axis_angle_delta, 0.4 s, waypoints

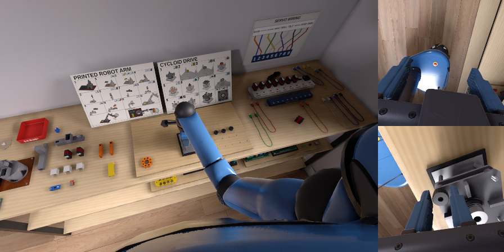R 511 -111 984, 0 0 -100, 99 -16 0, 30. L 102 547 1012, 0 1 -100, 100 -8 0, 94. Base. Head -15 57. Camera 98 -18 1758, 53 -14 -84, -26 -97 0

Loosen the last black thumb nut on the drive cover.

right position: 0.0 0.0 0.0; rotation: -0.03 0.14 0.99 0.4; gripper: 0.0
left position: 0.0 0.0 0.0
base: 0.0 0.0 0.0
